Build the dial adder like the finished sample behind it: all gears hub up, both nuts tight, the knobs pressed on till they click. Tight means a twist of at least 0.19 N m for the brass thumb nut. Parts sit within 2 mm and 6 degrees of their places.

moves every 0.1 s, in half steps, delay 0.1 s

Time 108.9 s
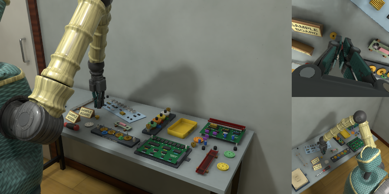C522 R434655598500600501583500444007e455507523

R549500399e537474431
R549500397
R547500398
R547502398
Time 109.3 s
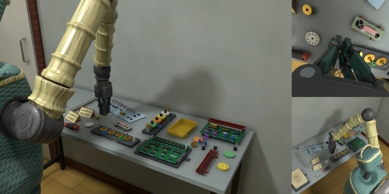C522 R445655575500600501583500444007e462501508

R547506402
R544514412e524490447
R536520428e520498465
R523524455498500499500e505500493
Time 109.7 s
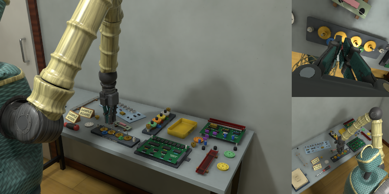C522 R455657555500600501583500444007e467497493

R510522480
R502514494
R500504500
hold
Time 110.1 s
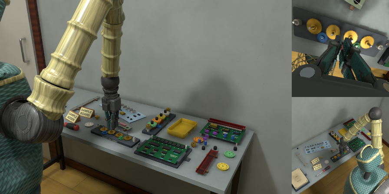C522 R457661550500600500583500444007e468497494

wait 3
R500500500
hold
R499502502
hold
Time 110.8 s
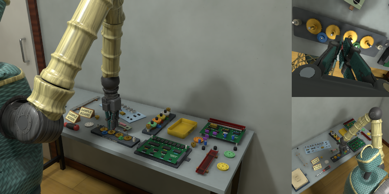C522 R457660551500600500583500444007e468497494

R500500500
hold
hold
R500500500
R501502503
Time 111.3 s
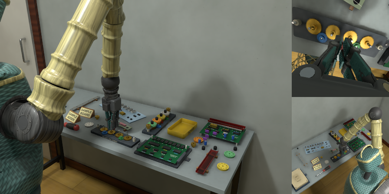C522 R457661551500600500583500444007e468497494

R500506500
R500510500
R500510500
R500510500
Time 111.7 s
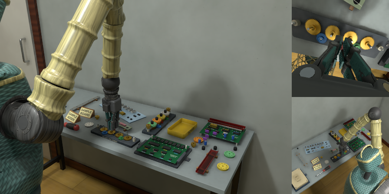C522 R457662551500600500583500444007e468498496

R500510500
R500510500
R498508499
R498508499
